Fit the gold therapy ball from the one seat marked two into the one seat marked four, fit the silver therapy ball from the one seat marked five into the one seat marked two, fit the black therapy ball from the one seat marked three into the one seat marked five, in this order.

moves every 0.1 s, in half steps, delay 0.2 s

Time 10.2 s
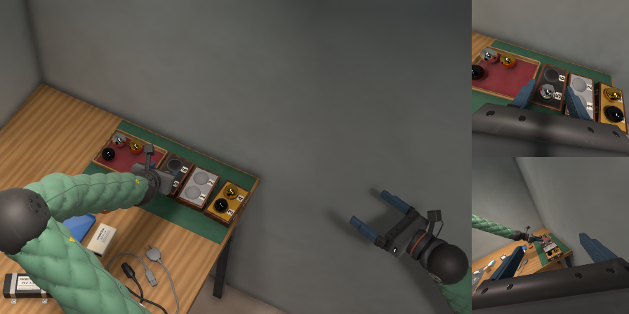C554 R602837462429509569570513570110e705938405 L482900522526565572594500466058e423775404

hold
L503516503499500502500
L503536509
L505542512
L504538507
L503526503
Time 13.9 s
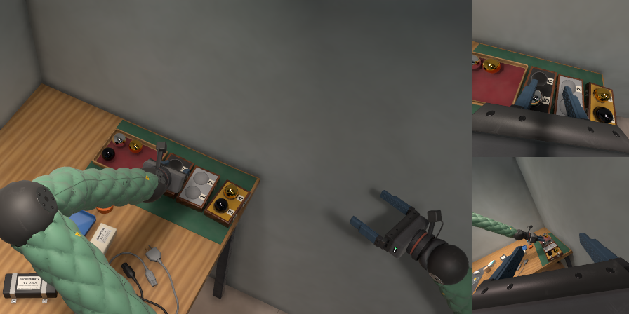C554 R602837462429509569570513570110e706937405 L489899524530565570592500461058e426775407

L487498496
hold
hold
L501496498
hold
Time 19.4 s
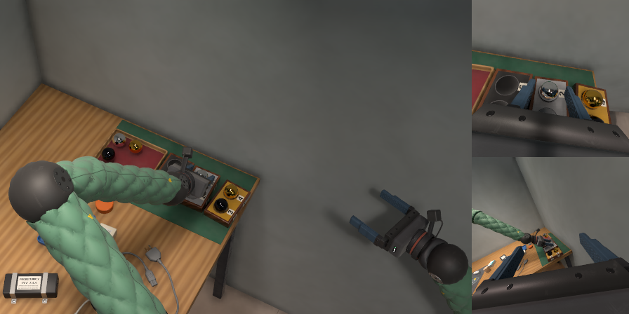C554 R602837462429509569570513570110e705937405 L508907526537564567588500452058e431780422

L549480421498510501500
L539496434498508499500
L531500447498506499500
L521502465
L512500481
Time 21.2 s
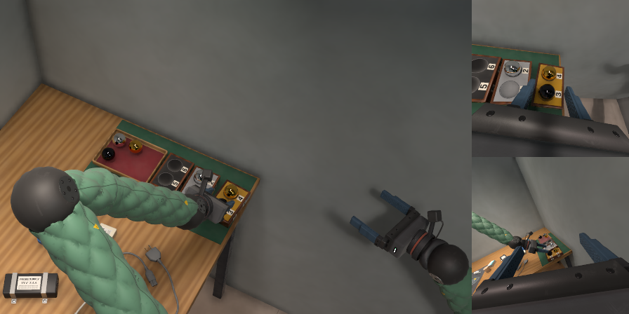C554 R602837462429509569570513570110e705937405 L522902502542566562583500445058e435771414

L505526504
L504512501
hold
L501498496
L501496498500500500470
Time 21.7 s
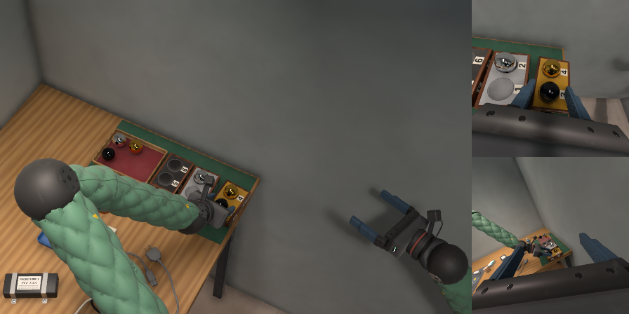C554 R602837462429509569570513570110e705937405 L523911505542566562583500444058e433778423

hold
hold
hold
hold
hold
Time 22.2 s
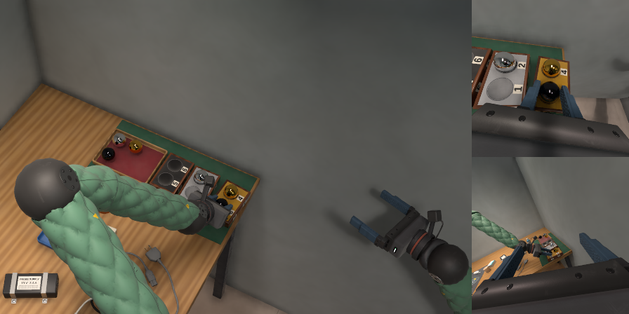C554 R602837462429509569570513570110e705937405 L523911505542566562583500444039e433778423

L498478499
L491458501
L471450512502496501500
L447452524502492501500
L426466536502486501500
L417480540502484499500
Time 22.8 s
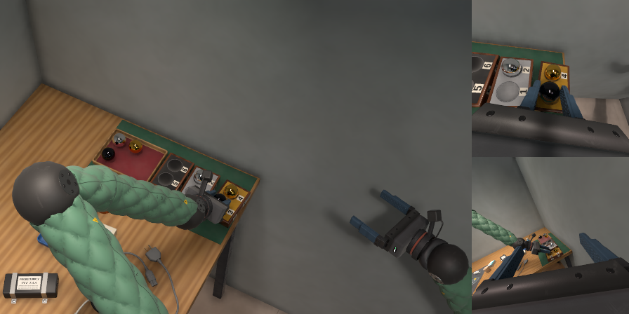C554 R602837462429509569570513570110e705937405 L520905506541566563584500445039e434774417

L416490541502482499500
L414494541502482501500
L419496538502484501500
L427498534502486501500
L440500526502490501500
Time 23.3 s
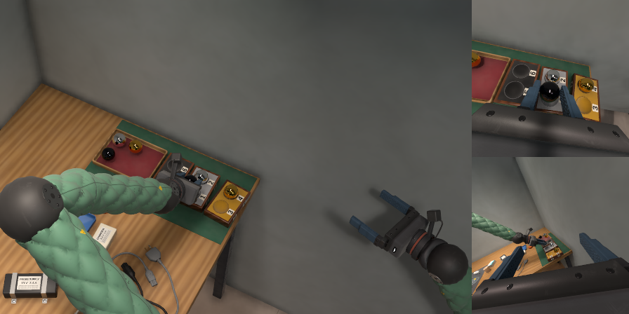C554 R602837462429509569570513570110e705937405 L498901517532565569590500457039e428773409

L454500520502492501500
L474498511
L488496505500498500500
L496496501
hold
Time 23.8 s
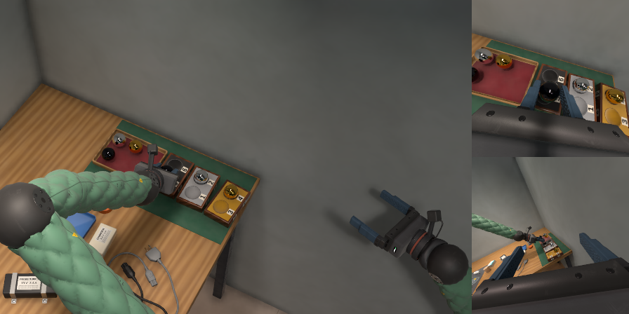C554 R602837462429509569570513570110e706937405 L484902524526565572594501465039e425776407

hold
hold
L502514499
L502532501
L501536502
L502526501
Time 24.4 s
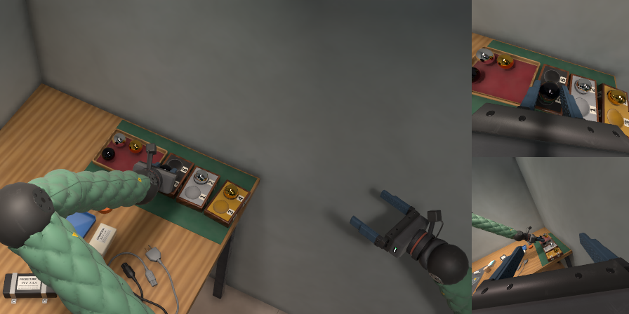C554 R602837462429509569570513570110e706937405 L483904525526565572594500466039e424777408

L501512498
L501506496500500500519
hold
hold
hold
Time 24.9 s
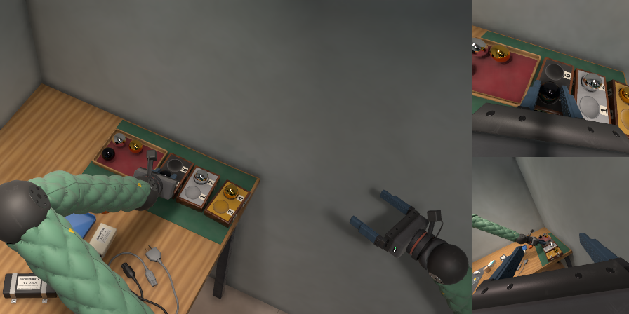C554 R602837462429509569570513570110e706937405 L483911526526565572594500466039e421783413

hold
hold
L499476491
L496452484
L492428470
L489418461502500501540
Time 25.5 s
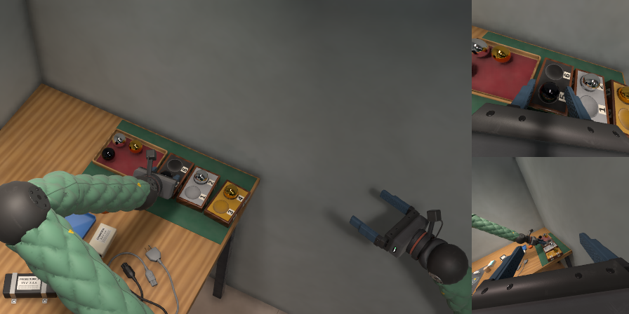C554 R602837462429509569570513570110e706938405 L483909525526565572594500466058e422782412

L486422456500500500540
L486434458500500500540
L489450467500500500525
L493464475
L496482484
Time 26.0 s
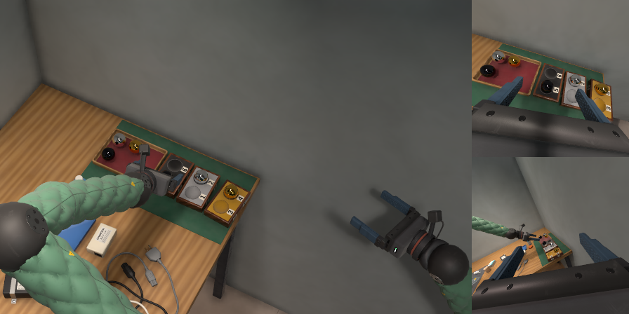C554 R602837462429509569570513570110e706938405 L480890515526564572594500466110e425769393

L500492494
hold
hold
hold
hold
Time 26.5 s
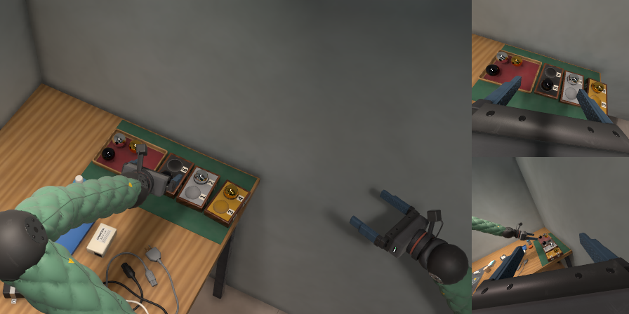C554 R602837462429509569570513570110e705938405 L479887513526564572594500466110e426766387

hold
L501496498
hold
hold
hold
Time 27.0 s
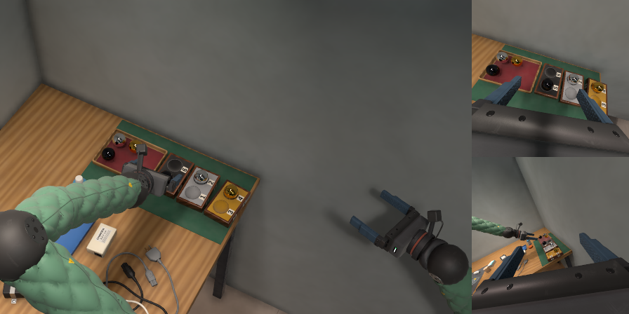C554 R602837462429509569570513570110e705938405 L479887513526564572594500466110e426766387

hold
hold
hold
hold
hold
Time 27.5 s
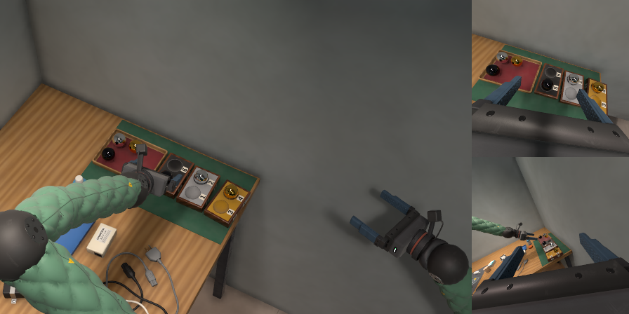C554 R602837462429509569570513570110e706938405 L479887513526564572594500466110e426766387

done
